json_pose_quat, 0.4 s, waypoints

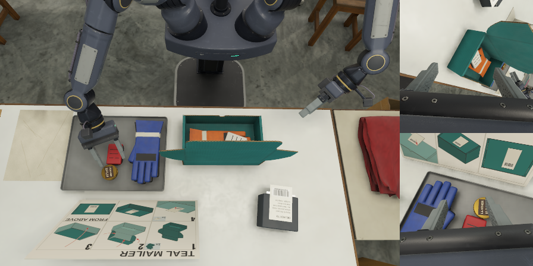R 633 -382 910, 65 27 -71, 37 -93 -1, 65. L 485 265 988, 41 -58 -71, 41 -58 71, 96. Base. Camera 809 -113 1741, -31 3 -95, 0 100 3
{"right": {"position": [0.633, -0.382, 0.910], "rotation": [0.075, -0.908, -0.174, -0.373], "gripper": 0.065}, "left": {"position": [0.485, 0.265, 0.988], "rotation": [0.364, 0.881, 0.281, 0.114], "gripper": 0.096}, "base": [0.000, 0.000, 0.000]}

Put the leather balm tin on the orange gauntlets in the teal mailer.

{"right": {"position": [0.633, -0.414, 0.882], "rotation": [0.019, -0.922, -0.049, -0.384]}, "left": {"position": [0.484, 0.266, 0.988]}}
